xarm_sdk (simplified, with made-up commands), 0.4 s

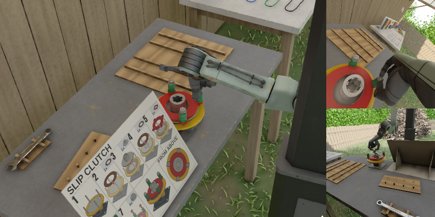R 204 440 140, 0 1 -100, 100 -2 0, 7, tips 22 37 129, 26 72 131, 8 54 76, -14 51 68. Base. Camera -866 82 1149, 66 31 -69, 37 -93 -6
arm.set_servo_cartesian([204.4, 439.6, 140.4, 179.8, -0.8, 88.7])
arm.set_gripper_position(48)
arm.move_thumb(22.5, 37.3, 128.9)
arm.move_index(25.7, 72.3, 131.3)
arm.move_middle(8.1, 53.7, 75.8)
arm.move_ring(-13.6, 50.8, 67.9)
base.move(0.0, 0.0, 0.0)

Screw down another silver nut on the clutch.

arm.set_servo_cartesian([203.7, 439.7, 139.2, 180.1, 0.0, 75.1])
arm.set_gripper_position(62)
arm.move_thumb(22.3, 35.5, 129.1)
arm.move_index(25.6, 73.3, 131.3)
arm.move_middle(8.1, 53.2, 76.2)
arm.move_ring(-13.6, 50.4, 68.2)
